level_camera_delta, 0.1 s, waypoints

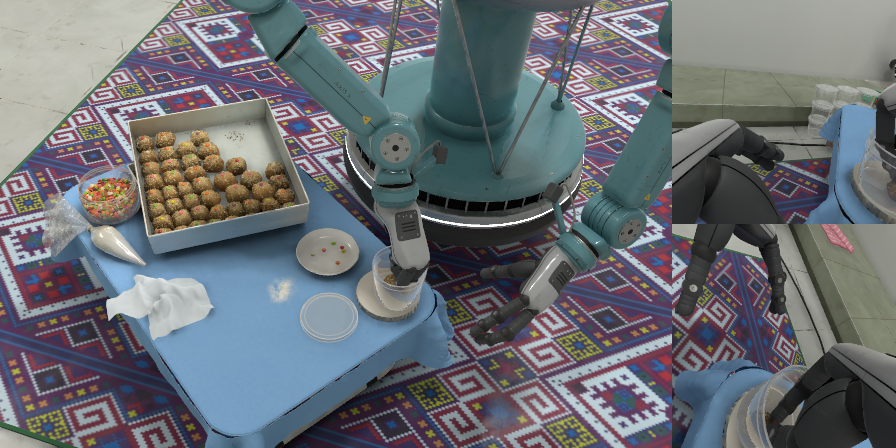R 108 803 676, -12 97 21, 28 23 -93, 0, tips 15 39 123, 16 57 126, 6 43 71. L 236 819 634, -73 65 18, 24 0 97, 96, tips 15 12 123, 21 -106 124, 4 -106 125. Camera 851, 1 72 70, 100 -2 0

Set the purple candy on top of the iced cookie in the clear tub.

R500501500500500499503t500494501i499503500m500501501 L500500500500500500500
